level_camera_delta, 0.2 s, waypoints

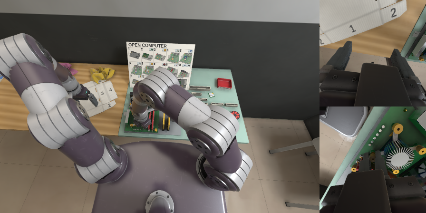R -91 763 293, 1 100 0, -68 0 73, 15. L -400 657 382, 0 100 1, 100 0 -5, 94. Base. Camera 809, 0 88 48, 100 0 0

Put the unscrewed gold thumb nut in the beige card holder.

R499498500499444500486 L500500500500500500500 B500500500
